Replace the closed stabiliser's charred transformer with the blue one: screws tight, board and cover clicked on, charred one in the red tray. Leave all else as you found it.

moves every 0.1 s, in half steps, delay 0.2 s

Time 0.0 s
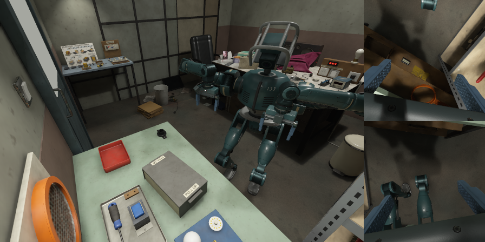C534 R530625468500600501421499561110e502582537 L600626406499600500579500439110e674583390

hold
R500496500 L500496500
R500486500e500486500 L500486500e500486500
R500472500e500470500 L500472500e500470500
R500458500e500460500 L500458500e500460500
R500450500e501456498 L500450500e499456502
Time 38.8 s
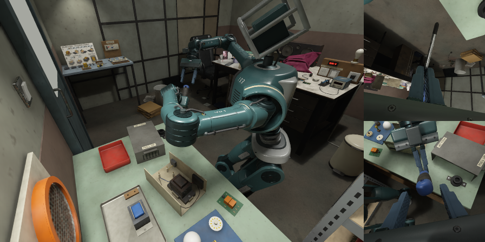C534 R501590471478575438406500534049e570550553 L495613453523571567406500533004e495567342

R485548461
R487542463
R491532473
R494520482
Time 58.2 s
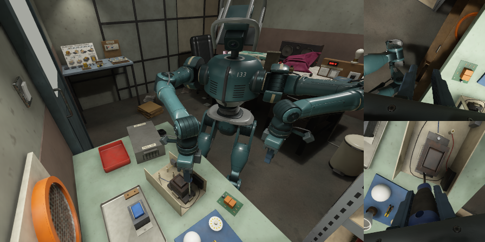C534 R499629351500600500498500600032e477569423 L578626367500600500432500426025e652563377

R501506498500382500500
R502506499500380500500
R502504501500390500500
R502498501500430500500
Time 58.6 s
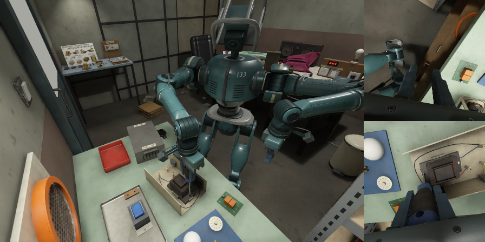C534 R499629350500600500422500563032e478571422 L578626367500600500432500426025e652563377

R499490502500480500500
R499488502502542501500
R499494502502592501500
R499500502502612501500
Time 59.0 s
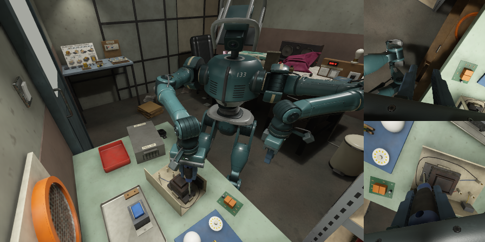C534 R499628350500600500405500531032e478570422 L578626367500600501432500426025e652563377

R498500501501616498500e498488501
R499498502501618498500
R499498502500618500500
R501500502502616501500
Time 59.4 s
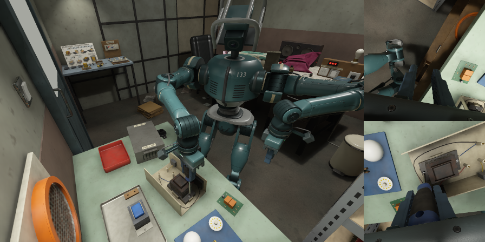C534 R499628351500600500460500592032e478568423 L578626367500600500432500426025e652563377

R501500502501616498500
R501500502500618500500
R499500502502618501500
R502500501502616499500
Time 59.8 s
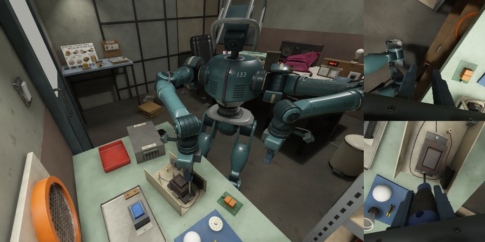C534 R499628351500600500544500590032e477567423 L578626367500600501432500426025e652563377

R504498501500618500500
R504498501500616500500
R502500501500618500500e506484500
R501500498502616499500
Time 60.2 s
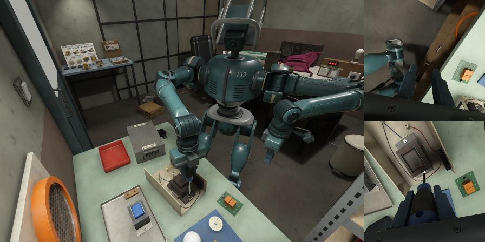C534 R499628351500600500597500523032e477565423 L578626367500600501432500426025e652563377

R502498499502618499500
R502500499502618501500
R502500499500616500500
R501500498500616500500
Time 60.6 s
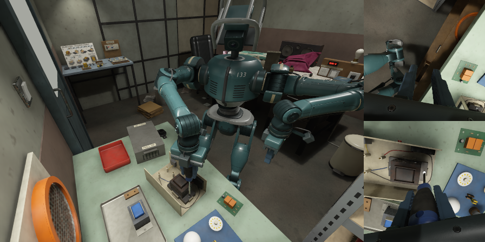C534 R500628351500600500580500440032e479563423 L578626367500600501432500426025e652563377

R501500498502616501500
R501500498502616499500
R501500498501608498500
R499506498500570500500
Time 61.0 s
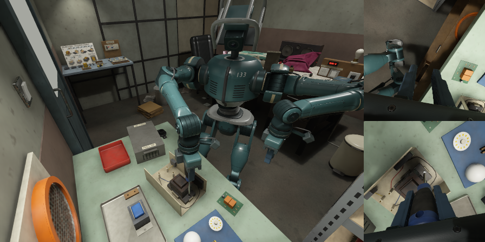C534 R500628351500600500506500400032e481562422 L578626367500600500432500426025e652563377

R500514500500516500500
R499512502500456500500
R499506502499408502500
R499506502499386502500
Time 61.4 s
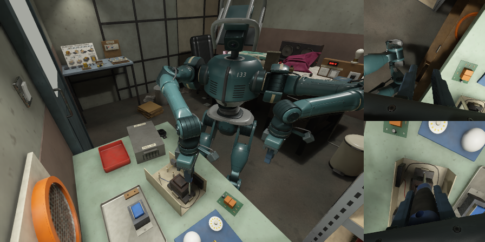C534 R500629350500600500471500404032e481562422 L578626367500600500432500426025e652563377

R498506501500382500500
R497506503498380499500e489506501
R497506503498382501500
R498506501498380501500
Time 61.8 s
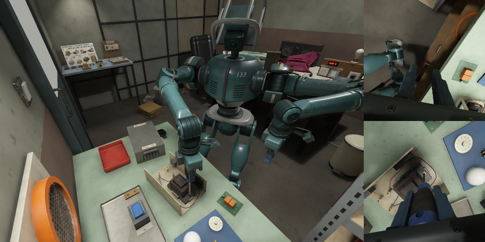C534 R500629351500600500551500414032e479564423 L578626367500600500432500426025e652563377

R498506499500380500500
R496506499500380500500
R498506501498382499500
R498506501498380499500
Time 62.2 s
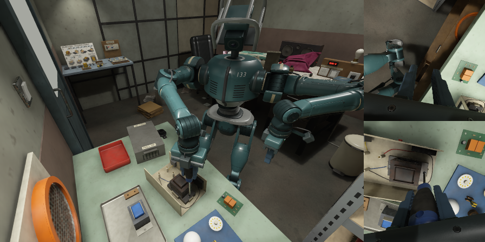C534 R499629351500600500599500484032e479566423 L578626367500600500432500426025e652563377

R498506499498380499500
R499506498498382499500
R499506498500380500500
R499506498498380499500
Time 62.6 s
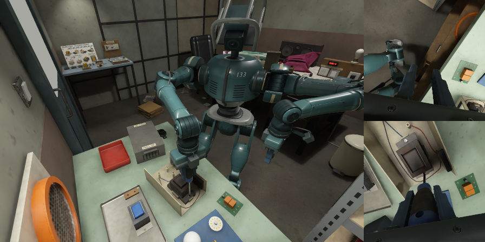C534 R499629351500600500576500565032e477568423 L578626367500600500432500426025e652563377

R501506498498382499500e500502500
R501506498498382499500
R501506498500380500500
R501506498500382500500
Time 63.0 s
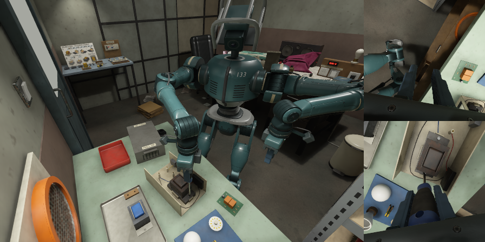C534 R499629351500600500498500600032e477569423 L578626367500600500432500426025e652563377

R502506499500378500500
R502506499499380502500
R502504501500390500500
R502496501500430500500
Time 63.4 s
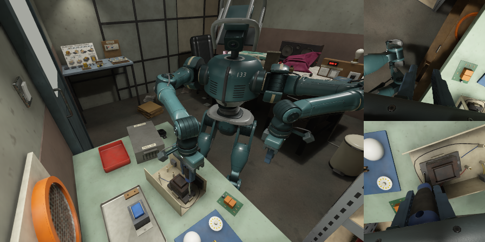C534 R499629350500600500422500563032e478570422 L578626367500600500432500426025e652563377

R499490502500472500500
R499488502
hold
hold
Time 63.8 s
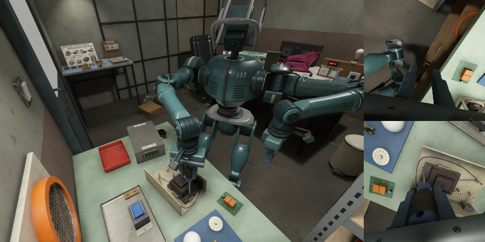C534 R499628350500600500403500525032e478570422 L578626367500600501432500426025e652563377

hold
R500500500500548500500
R500500500502596501500
R499500502502616499500
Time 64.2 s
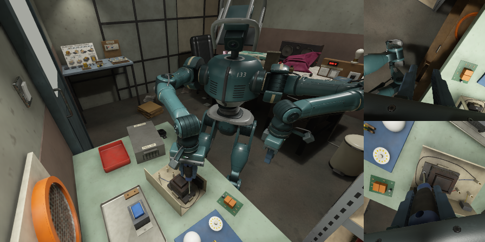C534 R499628350500600500408500538032e478570422 L578626367500600500432500426025e652563377

R499500502501616498500
R498500501500618500500
R499498502502616501500e501486502
R501498502502616501500
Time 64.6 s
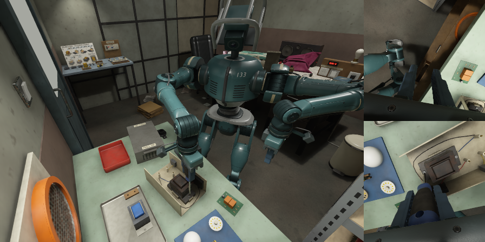C534 R499628351500600500470500595032e477569423 L578626367500600500432500426025e652563377

R501498502500618500500
R501500502500616500500
R499500502501618498500
R502500501501616498500
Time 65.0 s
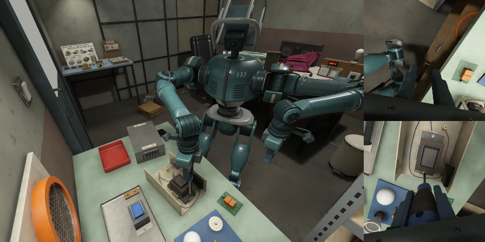C534 R499628351500600500554500584032e477567423 L578626367500600501432500426025e652563377

R502500501502616501500
R502500501502616501500
R502500501502618501500
R502498501500618500500e506484500
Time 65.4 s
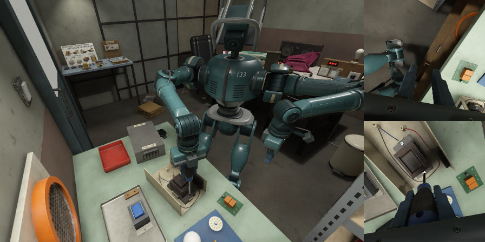C534 R499628351500600500599500513032e478565423 L578626367500600501432500426025e652563377

R502498499500616500500
R502498499501616498500
R501500498502618499500
R501500498502618501500
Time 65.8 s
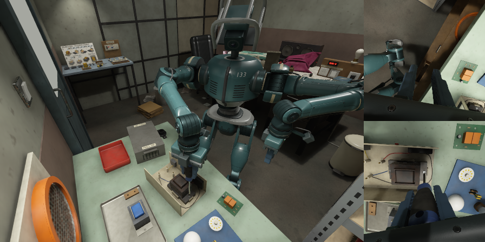C534 R500628351500600499574500432032e479563423 L578626367500600501432500426025e652563377

R501500498502616501500
R501500498500616500500
R499500498500610500500
R501508498500568500500
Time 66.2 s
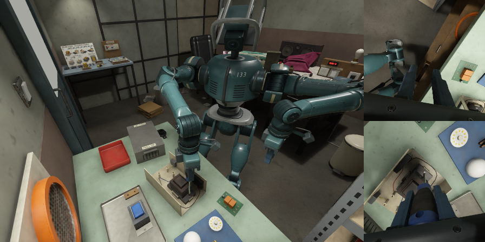C534 R500628351500600500495500400032e481562423 L578626367500600500432500426025e652563377

R500514500500518500500
R501512502500456500500
R499506502500408500500
R499506502500386500500
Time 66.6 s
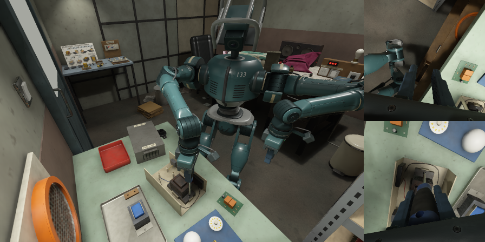C534 R500629351500600500479499402032e481562422 L578626367500600500432500426025e652563377

R499506504500382500500e493504502
R499506504498380499500
R498506501499380502500
R498506501499380502500
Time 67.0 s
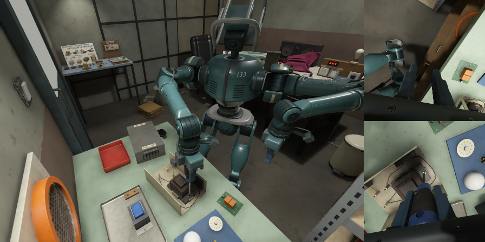C534 R500629351500600499560499420032e479563423 L578626367500600500432500426025e652563377

R498506501500382500500
R498506501498382499500
R498506501498380499500
R498506499500380500500
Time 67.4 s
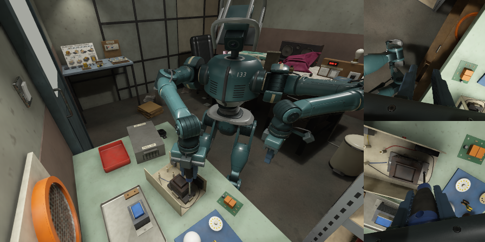C534 R499629351500600500600500494032e478565423 L578626367500600500432500426025e652563377

R498506499500380500500
R498506499498380499500
R498504499498380499500
R499504498500380500500
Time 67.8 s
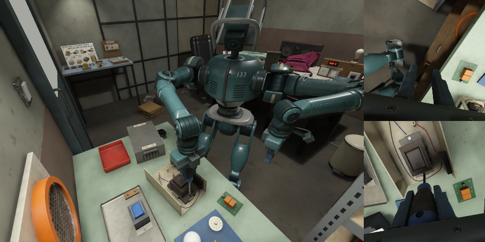C534 R499629351500600500569500573032e477568423 L578626367500600500432500426025e652563377

R501506498500382500500
R501506498498380499500
R501506498498380499500e503500497
R501506498500380500500
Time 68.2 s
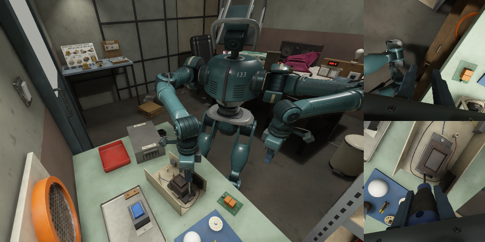C534 R499629351500600500487500599032e477569423 L578626367500600500432500426025e652563377

R502506499499382502500
R502506499499382502500
R502504501500388500500
R500496500500428500500
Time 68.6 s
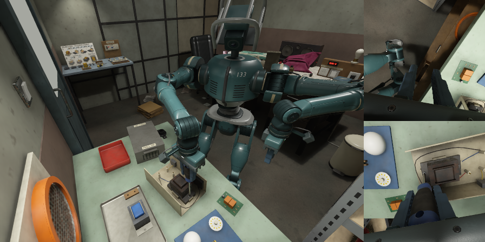C534 R499629350500600500416500555032e478570422 L578626367500600500432500426025e652563377

R500490500500480500500
R499488502502542501500
R499494502502590501500
R498500501500614500500
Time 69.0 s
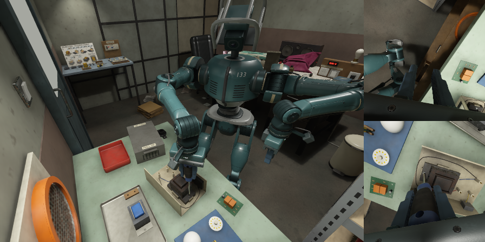C534 R499627350500600500408500539032e478569422 L578626367500600501432500426025e652563377

R498500501501618498500
R499498502501616498500
R501498502502616501500
R501500502502618501500
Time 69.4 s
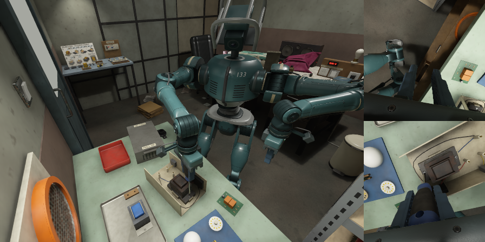C534 R499627351500600500469500595032e477569423 L578626367500600500432500426025e652563377

R501500502500616500500
R501500502500618500500
R501500502501618498500e502484501
R502500501501618498500
